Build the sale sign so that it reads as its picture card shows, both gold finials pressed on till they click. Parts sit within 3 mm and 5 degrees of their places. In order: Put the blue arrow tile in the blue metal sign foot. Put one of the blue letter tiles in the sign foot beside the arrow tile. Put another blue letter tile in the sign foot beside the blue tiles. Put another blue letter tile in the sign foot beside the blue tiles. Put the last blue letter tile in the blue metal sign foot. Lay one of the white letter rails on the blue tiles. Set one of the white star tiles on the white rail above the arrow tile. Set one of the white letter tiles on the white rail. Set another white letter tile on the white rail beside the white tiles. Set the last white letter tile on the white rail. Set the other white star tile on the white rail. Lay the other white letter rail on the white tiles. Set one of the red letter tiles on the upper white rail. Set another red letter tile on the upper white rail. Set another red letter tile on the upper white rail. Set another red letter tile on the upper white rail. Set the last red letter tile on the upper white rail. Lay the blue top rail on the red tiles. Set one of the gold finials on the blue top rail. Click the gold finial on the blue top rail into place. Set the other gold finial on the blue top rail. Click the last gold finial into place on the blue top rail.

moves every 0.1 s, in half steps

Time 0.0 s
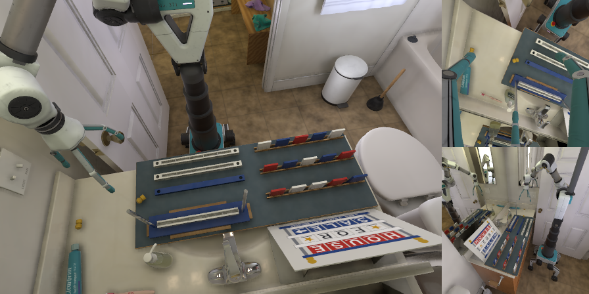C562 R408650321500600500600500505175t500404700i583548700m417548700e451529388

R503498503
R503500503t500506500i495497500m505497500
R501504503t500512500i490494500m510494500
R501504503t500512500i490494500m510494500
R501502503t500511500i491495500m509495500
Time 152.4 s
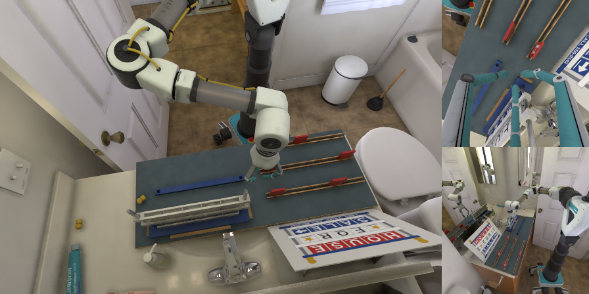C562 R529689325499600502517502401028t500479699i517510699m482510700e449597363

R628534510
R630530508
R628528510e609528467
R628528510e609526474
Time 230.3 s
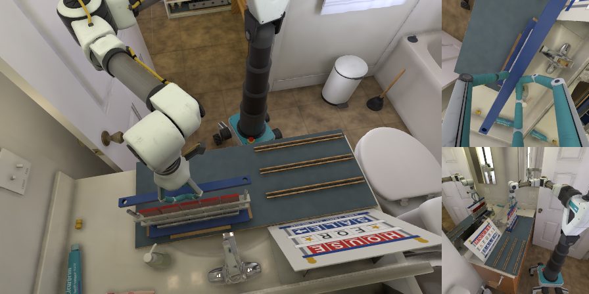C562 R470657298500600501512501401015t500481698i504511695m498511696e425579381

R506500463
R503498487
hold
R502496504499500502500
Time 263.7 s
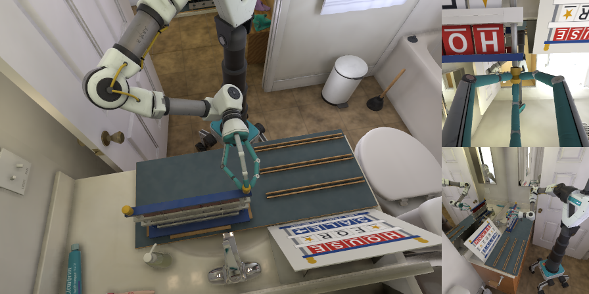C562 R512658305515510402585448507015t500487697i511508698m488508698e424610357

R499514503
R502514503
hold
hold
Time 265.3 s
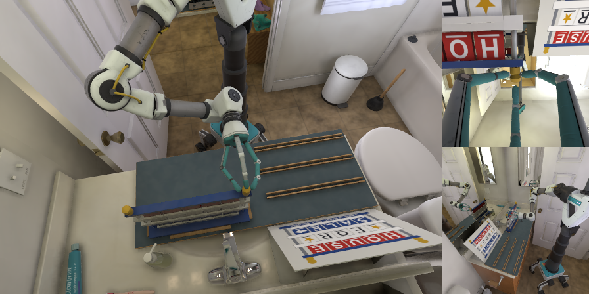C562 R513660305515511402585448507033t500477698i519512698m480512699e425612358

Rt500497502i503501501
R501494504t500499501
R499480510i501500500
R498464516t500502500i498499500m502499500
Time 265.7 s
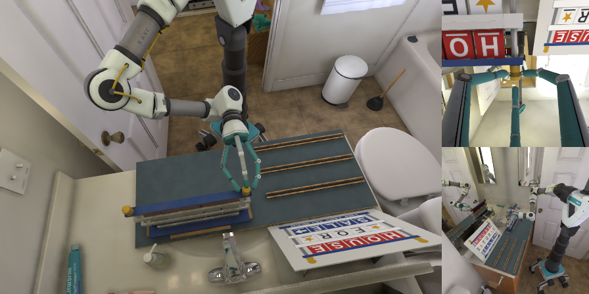C562 R512659305515511402585448507036t500475699i521512699m479512699e425611358

R500450514503500501500t500508500i493496500m507496500
R505446504507500503500t500512500i490494500m510494500
R516456473518502505500t500512500i490494500m510494500
R523474444530506509500t500510496i487492495m513492495
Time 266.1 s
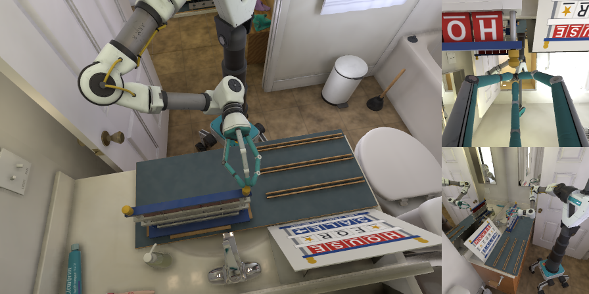C562 R514651303514518403586449503010t500489699i510506699m490506699e422607358

R521484429538506511500t500501500i499500500m501499500
R516490432543504510500t500504499i495497498m506497498
R506494443544502509500t500518494i479488491m521488491
R501496454543502508500t500499501i501501501m499501501
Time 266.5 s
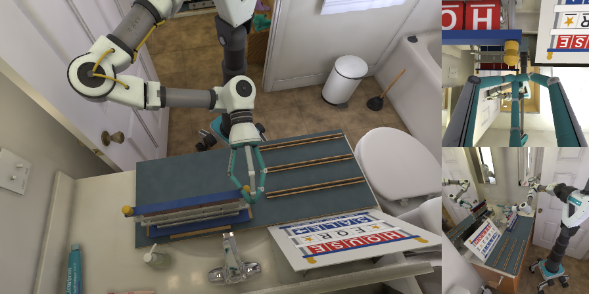C562 R516652291509543410589456488000t500494697i504502697m496502697e422601356

R498498463543502508500m495503502
R497500473545502507500i504503502
R495500482546502508500
R492498488545500507500i501500501e498468497
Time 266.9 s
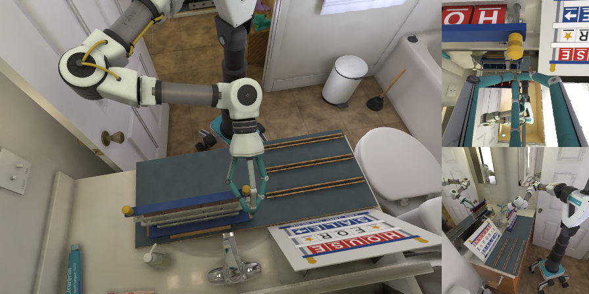C562 R515654287506565425591465476007t500490699i508505699m491505699e422596355

R493498497545500507500e501470494
R492498503547500505500
R493498512547500505500
R495496515545500504500
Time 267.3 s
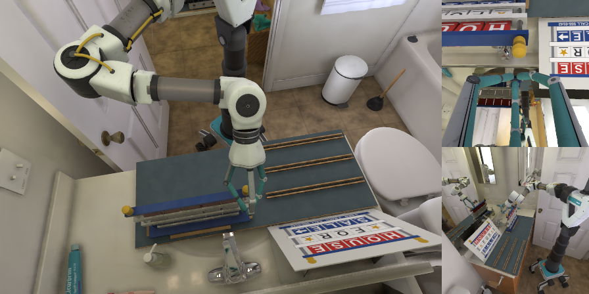C562 R513655288503584445592476469008t500490699i509505700m491505699e423591354

R497494521545498504500
R496492524545500504500
R498490530545498504500
R500488533545498504500
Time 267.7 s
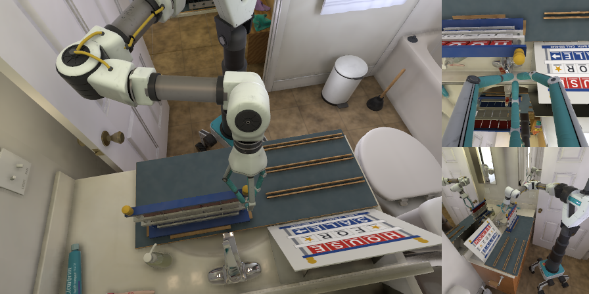C562 R512655294502595470592487464008t500490699i509505700m491505699e426590352

R502486537544498502500
R503484538544498502500
R503484534537500502500
R503486527527500501500
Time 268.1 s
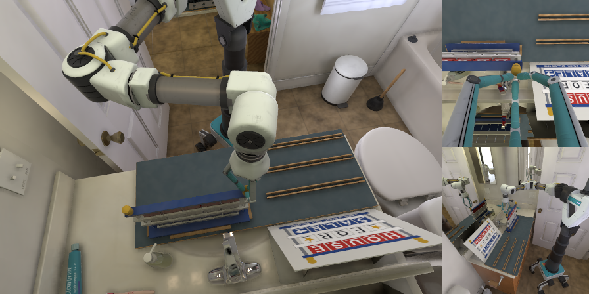C562 R513654301501600495593497463008t500490699i509505700m491505699e431589349

R502492518516500502500
R499494510507500500500
hold
hold
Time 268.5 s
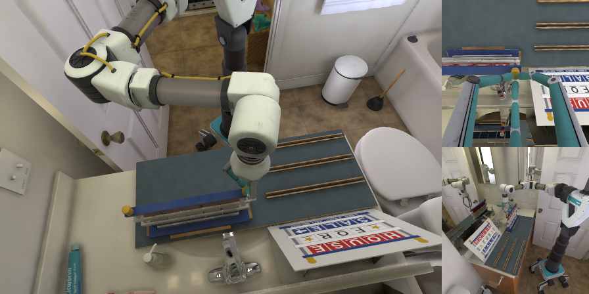C562 R513653303501600500593499463008t500490699i509505700m491505699e433589348

hold
R501510502
R502522503498500501500
R501530504
R501530504
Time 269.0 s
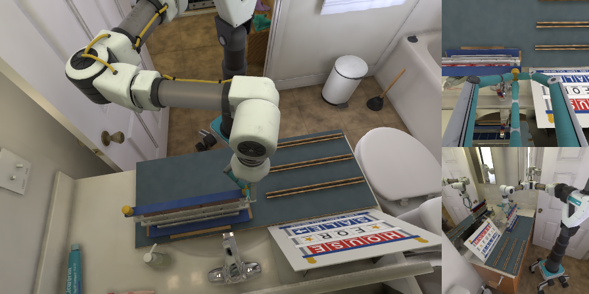C562 R513656303501600500593499463008t500489699i509505699m491505699e433590348

R499532503
R499540503t500501499i498499499m501500500
R499548503t500507498i491494496m509495497
R499554503
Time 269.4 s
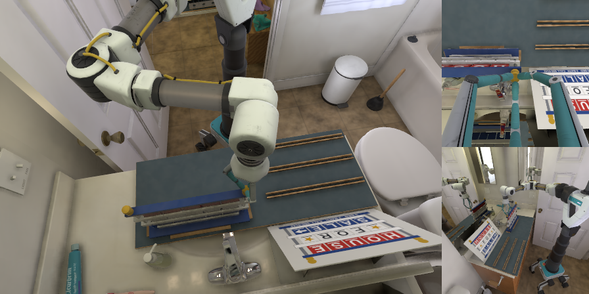C562 R513657303501600498593498463010t500489698i510506698m490506698e433590348

R499554503
R500552500
R500540500
R500524500
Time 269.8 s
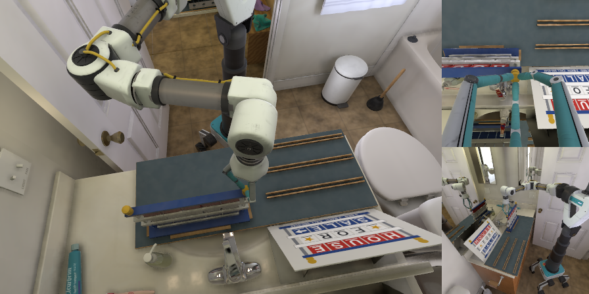C562 R513658303501600497593498463010t500489698i510506698m490507698e432591348

R501508502
R501490502
R501478502
R501468502i490494497
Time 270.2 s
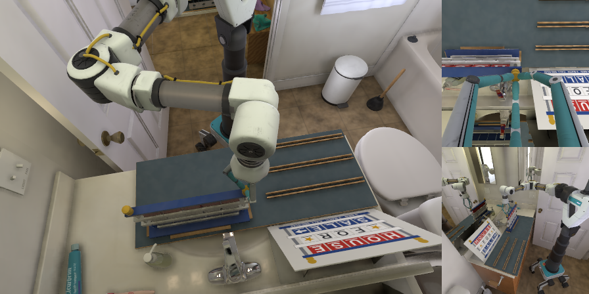C562 R513657302500600500593500463009t500490699i511506699m491506699e433590348

R501470504
Rt500494502i506504502m494504502e500490500
Ri506504502
hold
